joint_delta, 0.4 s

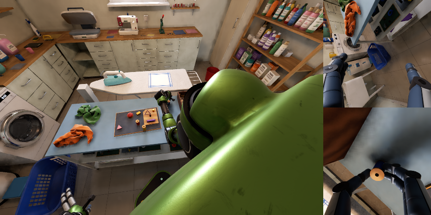R joints 34 17 76 -48 -60 -118, 503 -628 45, 3 -29 -96, -9 95 -29, 24, tips 0 -20 144, 12 21 146, -12 20 146. L joints 6 -30 142 0 -106 0, 368 251 142, 72 8 -69, -69 -7 -72, 126, tips 0 75 145, 12 -74 147, -12 -74 147. Torso joints 657. Base. Head -48 52. Camera 82 -57 856, 41 -46 -79, -74 -67 0

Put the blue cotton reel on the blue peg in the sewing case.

R502499522509488481484t500503499i500496499m500496499 B500500500
